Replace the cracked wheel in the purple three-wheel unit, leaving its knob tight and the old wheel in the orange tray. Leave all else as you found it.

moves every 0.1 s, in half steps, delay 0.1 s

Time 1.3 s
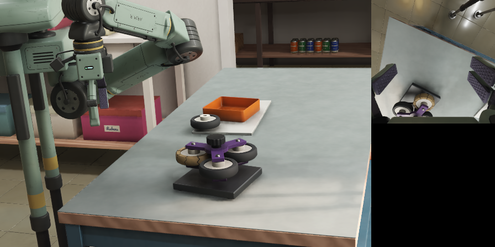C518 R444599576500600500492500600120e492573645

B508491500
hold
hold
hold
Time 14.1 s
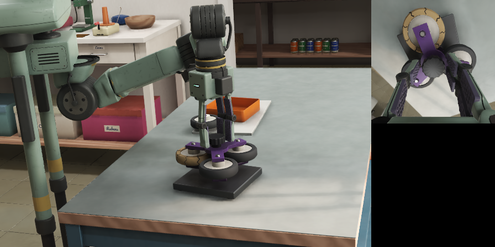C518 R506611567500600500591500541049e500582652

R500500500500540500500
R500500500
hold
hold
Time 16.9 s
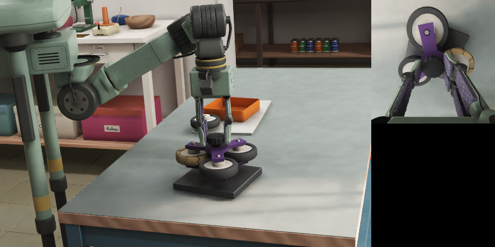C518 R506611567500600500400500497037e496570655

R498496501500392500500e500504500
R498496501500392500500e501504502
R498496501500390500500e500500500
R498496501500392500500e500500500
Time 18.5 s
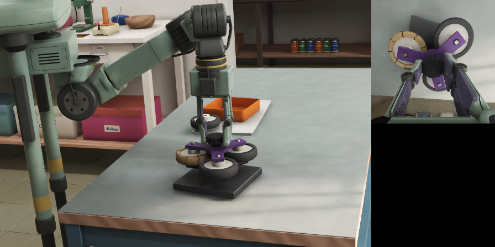C518 R506611568500600500597500477037e495568655

R500500500500500500500
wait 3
R500500500500500500512
hold
hold
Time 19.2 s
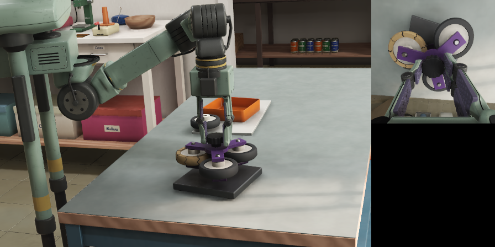C518 R506611567500600500597500477042e495568655

hold
R500500500500504500500
R500498500500538500500
R499498498500582500500
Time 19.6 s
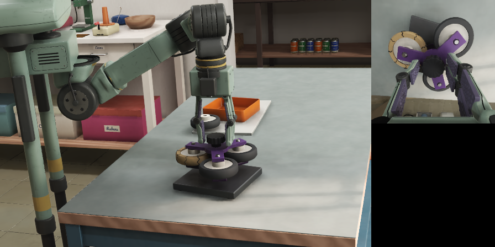C518 R506610568500600500594500466049e495568655

R499500498500606500500
R498502501500608500500
R498502501500608500500
R500502500500608500500
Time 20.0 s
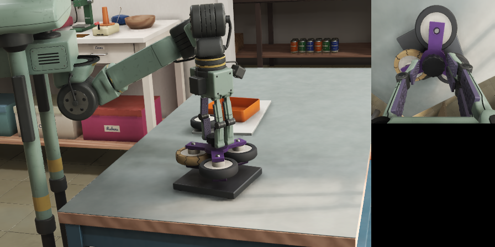C518 R506610568500600500540500409049e497573654

R500502500500610500500
R500500500500608500500e511530491
R500500500500608500500
R500500500500608500500
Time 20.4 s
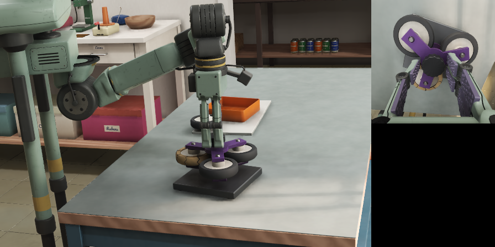C518 R506611567500600500460500408049e500579653

R500500500500610500500e500498500
R500500500500608500500
R500500500500610500500
R500502500500610500500e497494503
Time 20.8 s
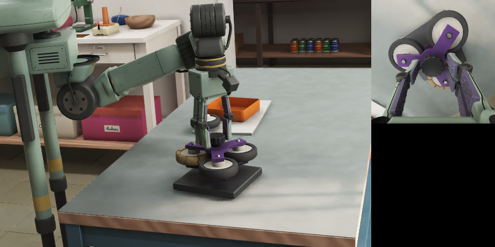C518 R506611567500600500403500477049e500580652

R500500500499608498500
R500498500499612498500
R500500500500610500500e502502499
R500500500500610500500e497488503
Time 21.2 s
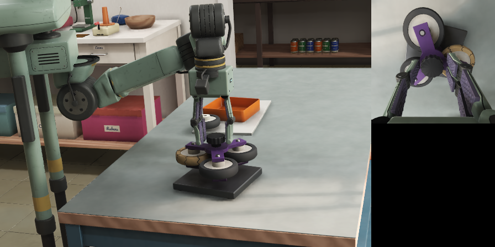C518 R506611567500600500413500549049e500580653

R500500500500608500500
R500500500502610499500
R500500500500610500500e498494501
R500500500500608500500
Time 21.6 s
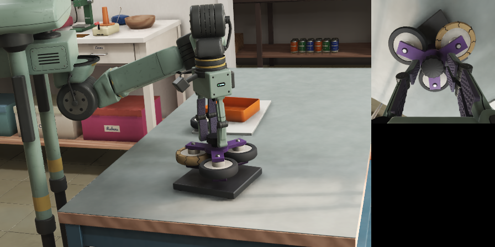C518 R506611567500600500487500599049e500580653

R501500502500608500500
R500502500500610500500e497492503
R500500500500610500500
R498498501500608500500
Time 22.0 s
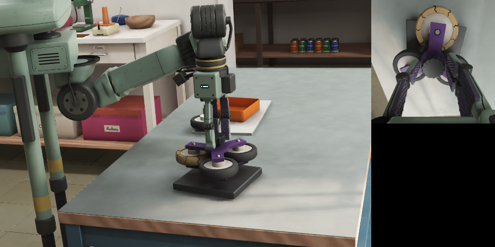C518 R506611568500600500556500583049e499579653

R502500499500610500500
R502500499500606500500
R500500500500570500500
hold
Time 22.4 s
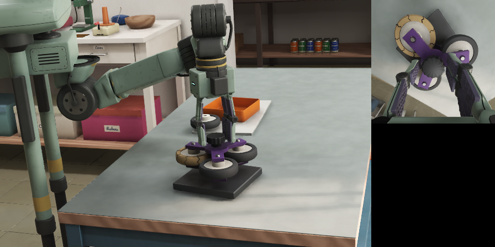C518 R506611568500600500597500524049e501583651

hold
R499500498500500500500
hold
R500500500500500500477
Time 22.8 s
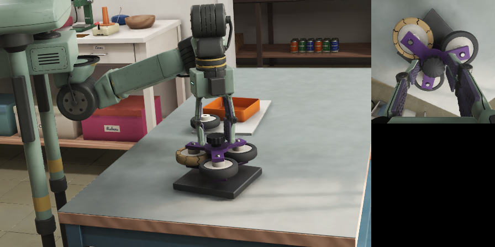C518 R506611567500600500597500524049e500583651

hold
hold
hold
hold
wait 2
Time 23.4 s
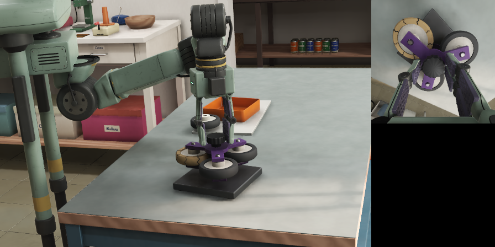C518 R506611567500600500597500524038e501583651

hold
hold
hold
R498500501500498500500
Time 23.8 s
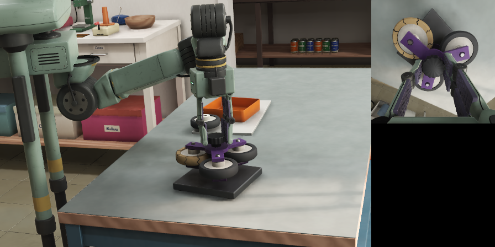C518 R506611567500600500597500524037e501583651

R498500501500464500500
R500500500500420500500
R500498500500396500500
R500498500500392500500
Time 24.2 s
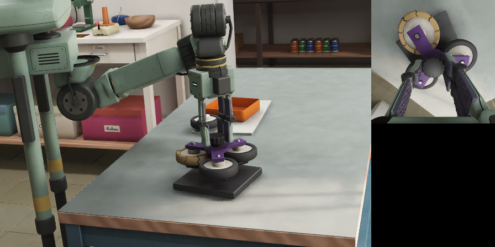C518 R506611567500600500573500568037e500580652

R498496501500392500500
R498496501500388500500
R498496501500392500500
R498496501500392500500
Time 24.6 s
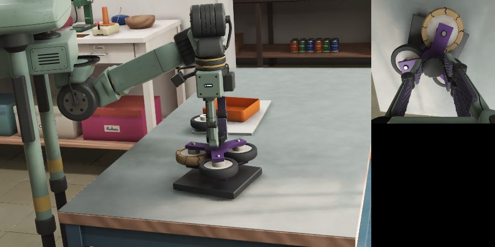C518 R506610567500600500490500599037e498576654

R498496501500390500500
R498496501500390500500
R498496501500390500500
R498496501500390500500e494484502
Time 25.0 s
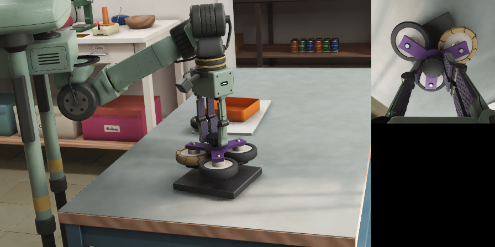C518 R506610567501600500426501567037e496571655

R498496501500392500500
R498496501500392500500e498496501
R498496501500392500500e503508500
R498496501498392501500
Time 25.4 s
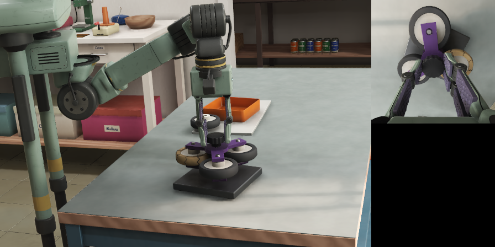C518 R506610567500600500402500481037e496570655

R498496501498390501500e501502502
R498496501500392500500
R498496501500392500500e497496503
R498496501500390500500e501504502
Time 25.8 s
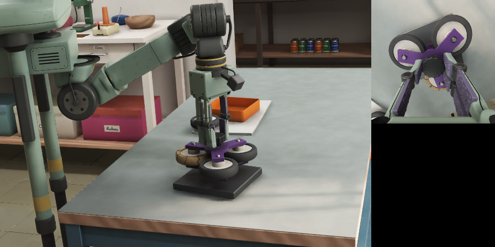C518 R506610567501600500439500421037e495569655

R498496501498390501500
R498496501498392501500e501502502
R498496501498392501500
R497496500498390501500e503504500
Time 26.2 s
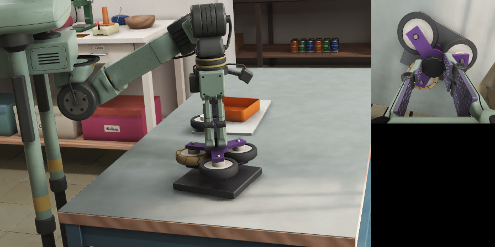C518 R506610567500600500517500402037e495569655

R497496500500390500500e503506500
R497496500500390500500
R498496501499390498500
R498496501499394498500e498496504
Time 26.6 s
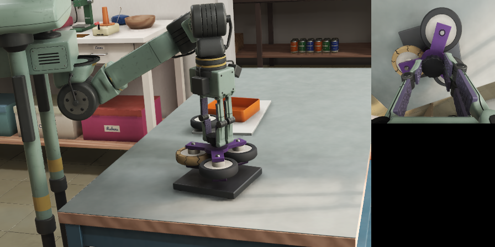C518 R506610567500600500590500456037e494567655

R498496501499428498500
hold
R497496500500496500500
hold
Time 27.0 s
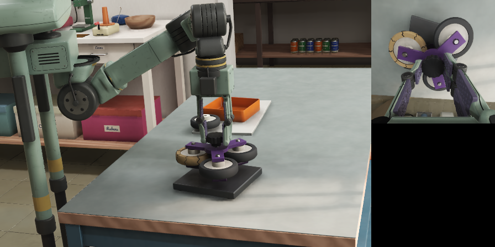C518 R506610567500600500597500476037e495568655

hold
R500500500500500500500
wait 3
R500500500500500500512
hold
hold
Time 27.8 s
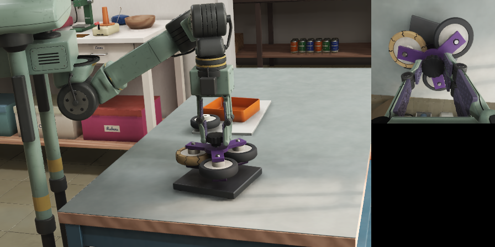C518 R506610567500600500597500477039e495568655

hold
hold
R500498500500530500500
R498498501499574498500
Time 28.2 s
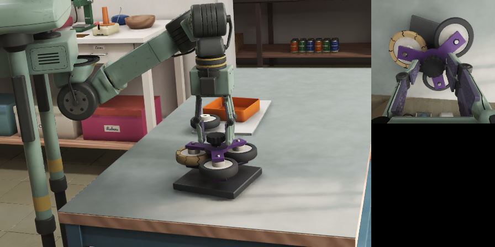C518 R506610567500600500596500473049e495568655

R498500501500600500500
R500502500500610500500
R500502497500608500500
R500502500500610500500
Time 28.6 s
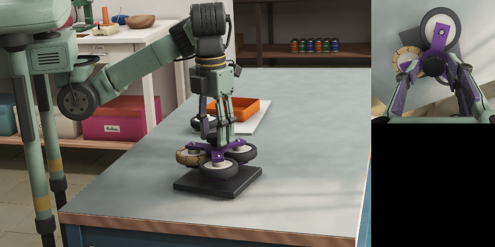C518 R506610567500600500553500415049e497573654

R500500500500610500500
R500500500502610499500e509526492
R499500498500610500500
R500502500500608500500
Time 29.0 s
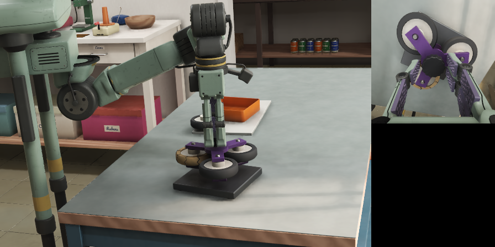C518 R506610567500600500473500404049e499578653

R501500502500610500500e500500500
R498500501500608500500
R500500500500608500500
R500502500500608500500e500500500
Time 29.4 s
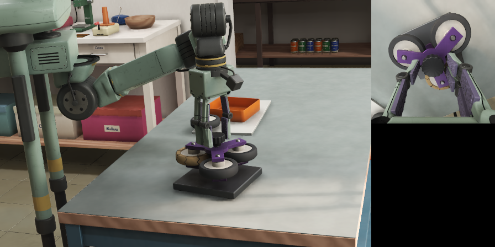C518 R506610568500600500410500455049e500580652

R500500500499608498500e497488505
R500498500499608498500
R500500500500608500500
R500502500500610500500e499494498
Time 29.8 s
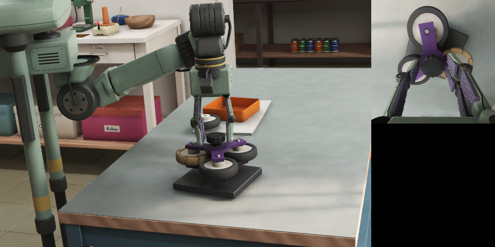C518 R506610568500600499406500535049e500580652

R500500500500610500500
R500498500502608499500e500502497
R500500500502608499500e497492500
R500500500500606500500
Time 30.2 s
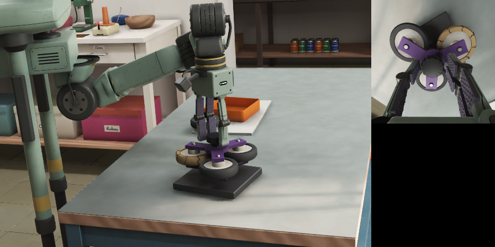C518 R506610567500600500463500593049e499579653

R500500500500610500500
R500502500500610500500e498496501
R500500500500608500500
R500498500500608500500
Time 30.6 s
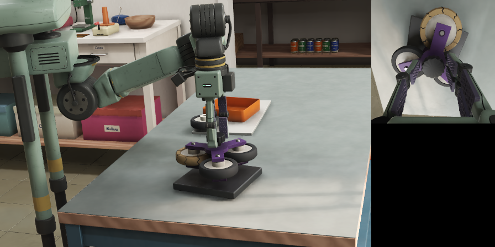C518 R506610567500600500544500590049e500579653

R500500500500608500500
R500500500500610500500
R500500500502578499500
R500500500502534499500
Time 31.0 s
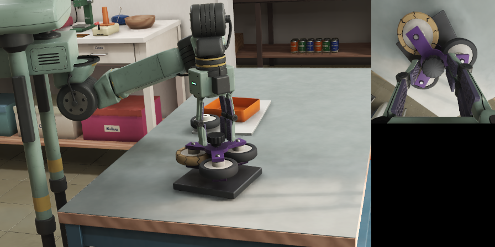C518 R506610568500600500595500531049e500583651

R500502500500508500500
hold
R500500500500498500477
hold
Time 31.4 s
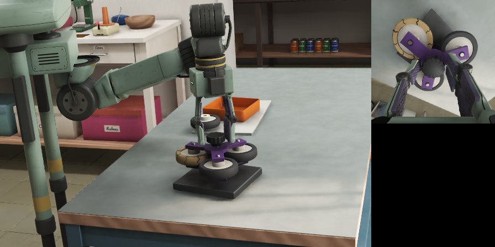C518 R506610568500600500597500524049e501583651

R499500498500500500500
R500500500
hold
hold
